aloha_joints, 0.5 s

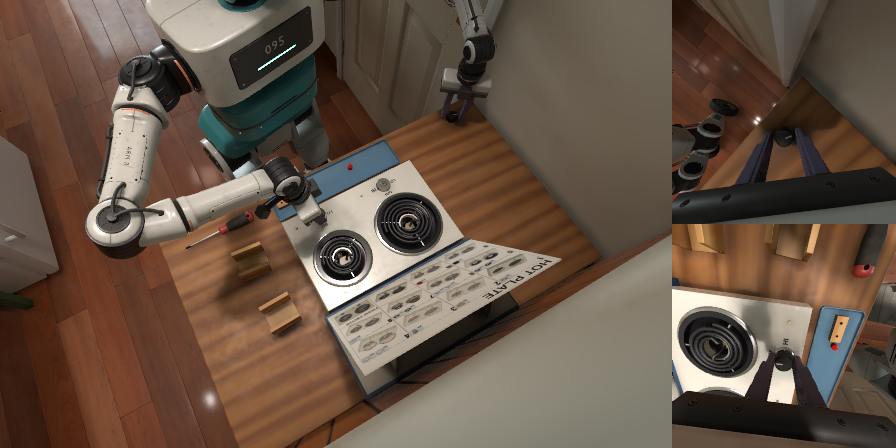R joints 93 44 -108 125 -99 62 6, 368 -98 873, 7 24 -97, -97 25 -1, 32. L joints 88 82 -113 105 83 -66 -28, 368 448 798, 0 0 -100, 80 60 0, 42. Torso joints 366. Base. Camera 713 -324 1809, -29 24 -93, 67 75 -1
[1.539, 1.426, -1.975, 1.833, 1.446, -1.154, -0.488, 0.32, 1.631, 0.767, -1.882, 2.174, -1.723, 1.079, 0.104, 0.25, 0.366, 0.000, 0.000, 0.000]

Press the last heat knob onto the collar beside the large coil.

[1.539, 1.428, -1.975, 1.837, 1.442, -1.153, -0.485, 0.00, 1.629, 0.769, -1.881, 2.169, -1.715, 1.076, 0.095, 0.36, 0.366, 0.000, 0.000, 0.000]
